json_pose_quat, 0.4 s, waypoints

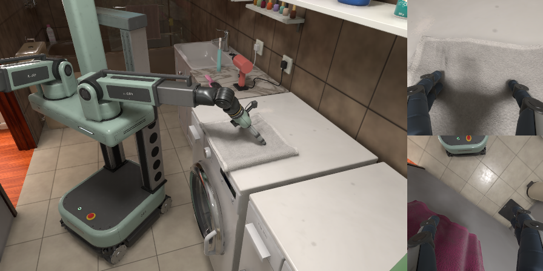R 664 85 927, 0 0 -100, 0 100 0, 126, tips 0 -75 146, 12 74 147, -12 74 147. L -196 776 875, -54 30 -78, 54 84 -6, 120, tips 0 70 146, 12 -68 147, -12 -67 147. Camera 695 1103 1497, -69 -44 -57, -54 84 1
{"right": {"position": [0.664, 0.085, 0.927], "rotation": [0.000, 0.000, 1.000, -0.001], "gripper": 0.126, "thumb": [0.000, -0.075, 0.146], "index": [0.012, 0.074, 0.147], "middle": [-0.012, 0.074, 0.147]}, "left": {"position": [-0.196, 0.776, 0.875], "rotation": [0.321, -0.277, -0.903, -0.068], "gripper": 0.120, "thumb": [0.000, 0.070, 0.146], "index": [0.012, -0.068, 0.147], "middle": [-0.012, -0.067, 0.147]}}

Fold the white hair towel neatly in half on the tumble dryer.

{"left": {"position": [-0.195, 0.776, 0.869], "gripper": 0.119, "middle": [-0.012, -0.068, 0.146]}}
